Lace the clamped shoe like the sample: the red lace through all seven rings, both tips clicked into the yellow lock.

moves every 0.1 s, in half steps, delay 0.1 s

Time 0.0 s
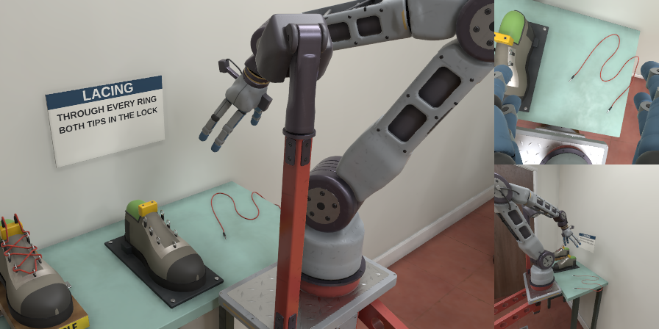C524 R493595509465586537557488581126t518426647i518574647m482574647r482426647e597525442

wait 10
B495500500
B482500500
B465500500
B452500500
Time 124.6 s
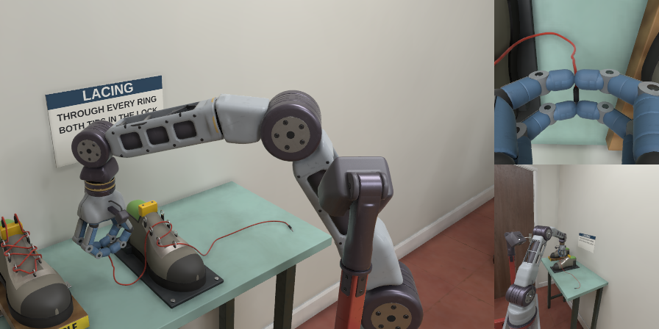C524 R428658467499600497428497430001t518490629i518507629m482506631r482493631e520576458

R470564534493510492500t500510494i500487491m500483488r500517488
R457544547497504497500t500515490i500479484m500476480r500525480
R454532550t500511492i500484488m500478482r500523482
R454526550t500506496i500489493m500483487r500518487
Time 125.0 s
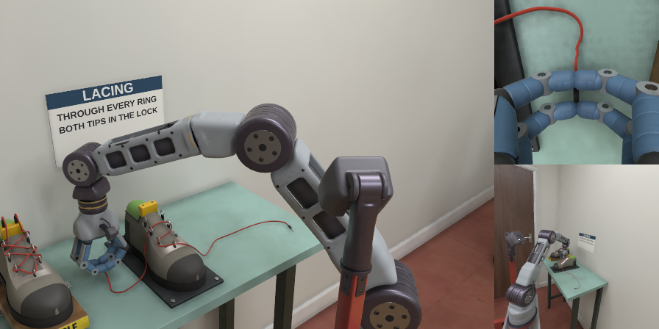C524 R420669475503600493425498434000t519494627i518504627m482506631r482493631e509584463

R458524549t500502499i500495497m500488492r500512492
R467522539t500497502i500501501m500494497r500506497
R476516528t500496502i500503502m500496498r500504498
R488508513
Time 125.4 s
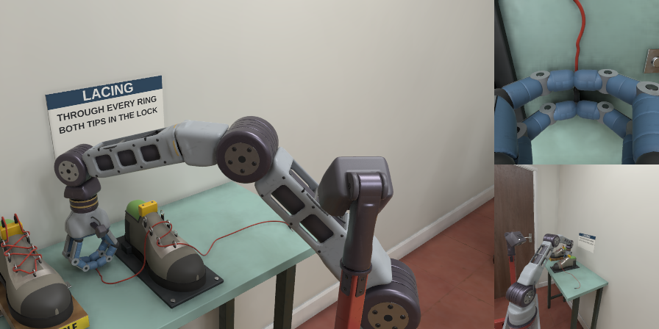C524 R413673483503600493425498434000t519491629i518506628m482506632r482493632e502592467

Rt500501499i500498499m500492495r500508495
R500500500t500509494i500488491m500483488r500517488
Rt500515490i500480484m500476480r500524480
hold
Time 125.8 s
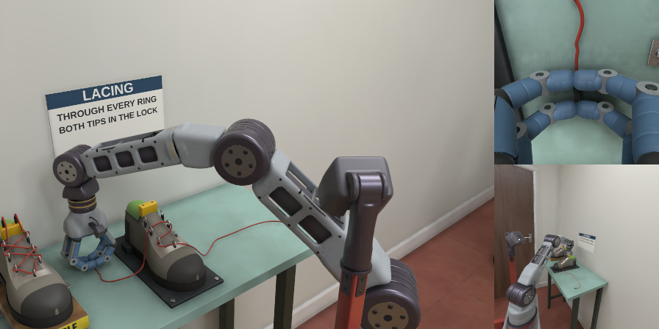C524 R413673483503600493425498434000t519493627i518504627m482506631r482493631e502592468

Rt500505495i500490492m500483486r500517486
Rt500493501i500505500m500499495r500502495
Rt500485503i500517503m500510499r500491499
Rt500486504i500518504m500512500r500488500
Rm500512502
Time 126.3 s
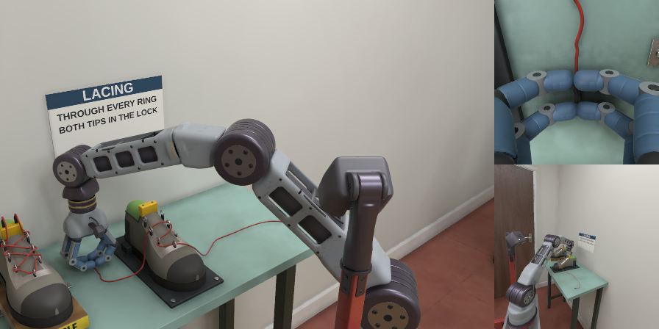C524 R413673483503600493425498434013t519484629i518513628m482510629r482489629e502592468

Rt500498501i500505502m500505501r500495501
Rt500501500i500500501
hold
Rt500502500i500498500
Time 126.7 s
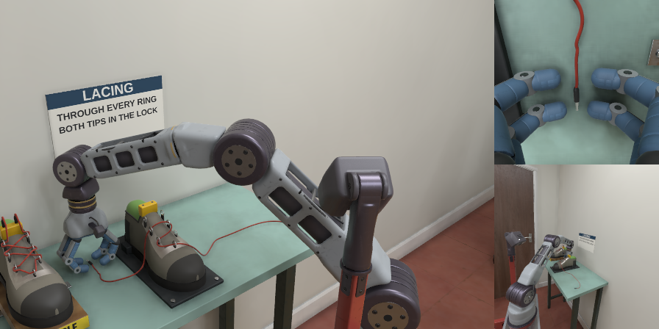C524 R413673483503600493425498434026t519479630i518521631m482518630r482482630e502592468

R500498500
R502492499
R503484497503500501500i500499500
R509482490508500504500
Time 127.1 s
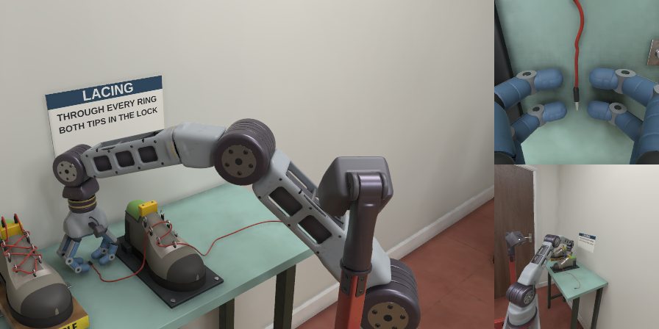C524 R413672483503600494425498434023t519481631i518519631m482518630r482482630e502591467

R514484485510500505500t500501500i500499500
R511490488508500504500
hold
hold
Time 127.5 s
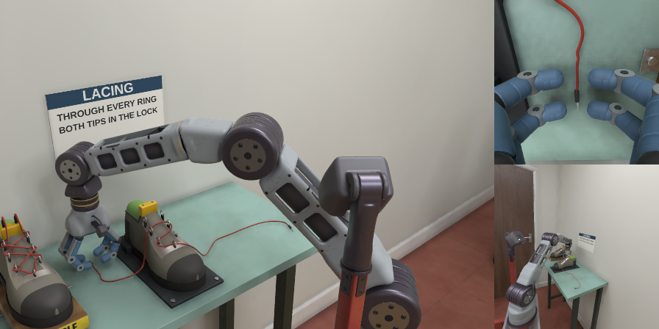C524 R415670481500600499425499434021t519482631i518518631m482518630r482482630e506587465

hold
hold
R507512491502502499500
R513522483502506499500
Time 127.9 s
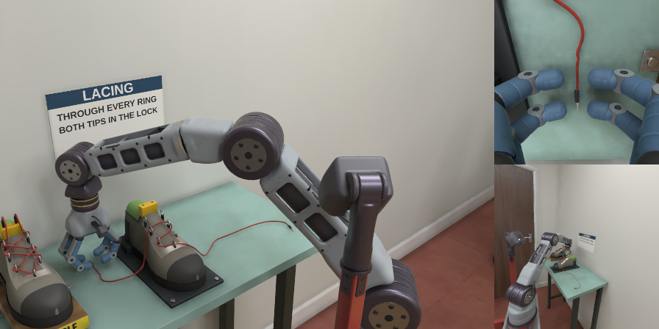C524 R415670481500600499425499434021t519482631i518518631m482518630r482482630e506587464

R512524485
R504518494
R500512500
hold
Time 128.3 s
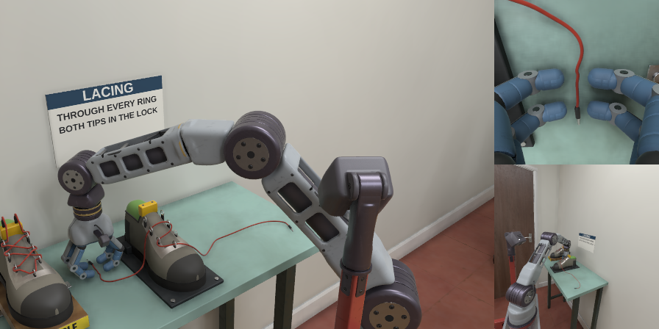C524 R417674479500600500423500436021t519482631i518518630m482518630r482482630e506587463

hold
Rt500503500i500497500m500497500r500503500
Rt500505500i500495500m500495500r500505500
hold
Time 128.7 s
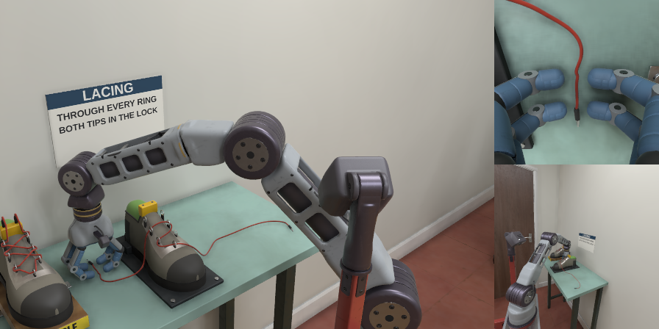C524 R417674479500600500423500436018t519483630i518517630m482517630r482483630e506587463

Rt500503500i500496500m500496500r500505500
Rt500503500i500496500m500496500r500505500
Ri500496500m500496500
Rt500503500i500496500m500496500r500505500
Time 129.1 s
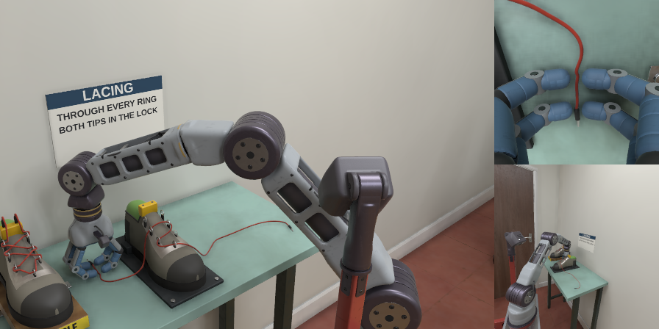C524 R417674479500600500423500436008t519488630i518512630m482511630r482489630e506587463

Rt500503501i500496501m500496501r500504501
Rt500504501i500496501m500496501r500504501
Rt500504500i500496500m500501500r500499500
Rt500505500i500495500
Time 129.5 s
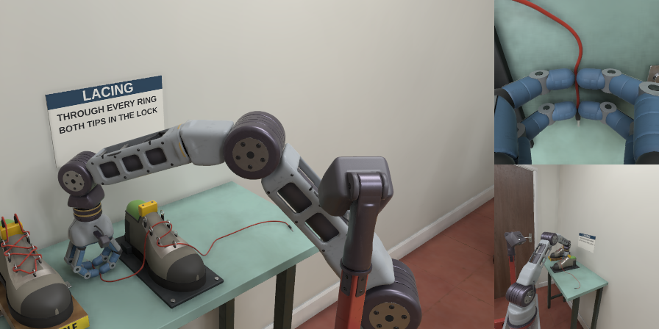C524 R417674479500600500423500436000t519492631i518507631m482509631r482492631e506587463

Rt500505500i500495500
Ri500494500
Rt500505496i500491494m500491496r500509496
Rt500511491i500483487m500483490r500517490
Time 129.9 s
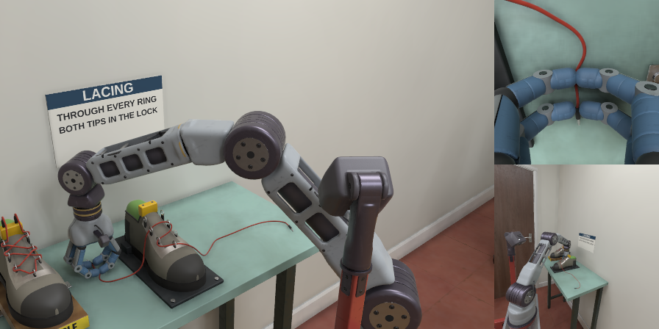C524 R417674479500600500423500436000t519494632i518506632m482510630r482491630e506587463

Rt500515487i500477481m500478485r500522485
hold
hold
hold
hold
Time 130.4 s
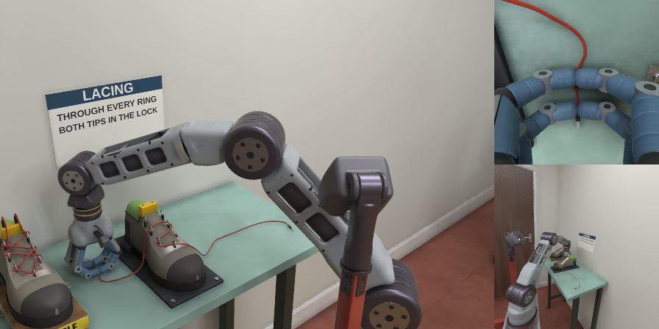C524 R417674479500600500423500436000t519494631i518506631m482508630r482493630e506587463

R499498498
R499492498
R500482500t500514490i500479485m500481487r500519487
R500478500t500510493i500485490m500486492r500514492
R500478500t500508495i500488493m500490494r500510494
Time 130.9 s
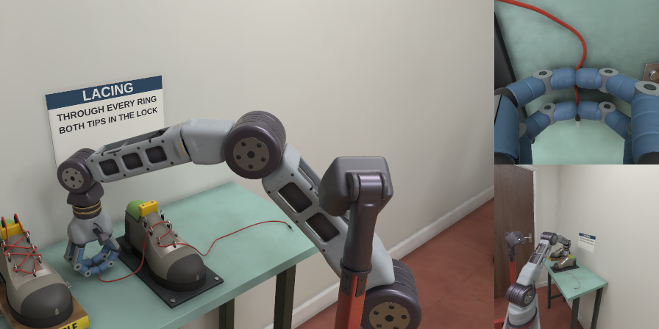C524 R417671479500600500423500436000t519494631i518506631m482508630r482493630e507586463

R500480500
hold
R500494500i500488492
hold
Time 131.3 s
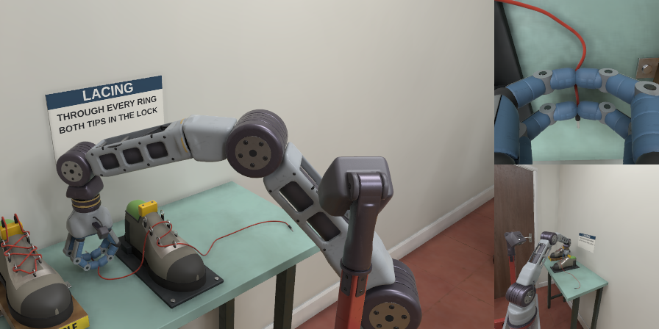C524 R417668479500600500423500436000t519494632i518506632m482508630r482493631e507586463

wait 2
R502478499499506503500
R505454496498514507500
R512440492497530516500
R518446485495546523500
